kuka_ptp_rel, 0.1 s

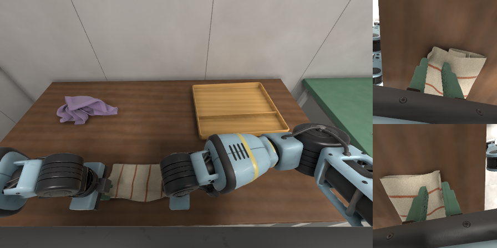R joints 87 11 -96 116 56 -93 14, 323 19 39, 14 2 -99, -99 -2 -14, 25. L joints 86 64 -95 139 53 -78 -10, 323 250 41, 15 -1 -99, 99 2 15, 24. Torso joints 451. Base. Head 0 50. Camera 164 0 561, 64 0 -77, 0 -100 0

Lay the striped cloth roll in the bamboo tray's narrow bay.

R: PTP_REL {A1 0.77, A2 -1.96, A3 2.11, A4 -3.97, A5 4.14, A6 -0.59, A7 -2.45}
R: GRIP(64.6)
L: PTP_REL {A1 1.95, A2 0.49, A3 1.26, A4 -2.46, A5 5.54, A6 -1.23, A7 -3.86}
